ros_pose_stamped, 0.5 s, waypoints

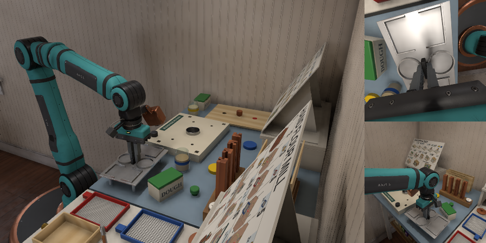R 410 -216 69, 0 0 -100, -95 31 0, 10. Base. Camera 674 -1053 616, -10 89 -44, 99 11 -2
pose: {position: {x: 0.4102, y: -0.2159, z: 0.0685}, orientation: {x: 0.586, y: -0.810, z: 0.002, w: 0.000}}
gripper: {position: 0.0096}
base: {forward: 0.0000, left: 0.0000, turn_left: 0.000}

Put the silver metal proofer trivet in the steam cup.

pose: {position: {x: 0.4155, y: -0.2090, z: 0.1169}, orientation: {x: 0.586, y: -0.810, z: 0.002, w: 0.000}}
gripper: {position: 0.0000}
